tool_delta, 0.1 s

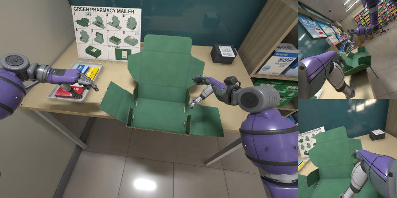R 166 404 341, -72 67 15, 31 12 94, 96, tips 15 -37 106, 21 130 107, 4 130 108, -13 131 104. L -247 407 343, 44 90 4, -89 44 -8, 45, tips 17 -8 119, 16 -90 122, 5 -47 98, -10 -38 82. Base. Head 7 53. Camera 546, 0 79 61, 100 0 0

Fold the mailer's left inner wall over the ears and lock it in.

R500500500t500500500i500500500m500500500r500500500 L500500500500500500551t498520504i505488503m499442528r498441541 B500500500
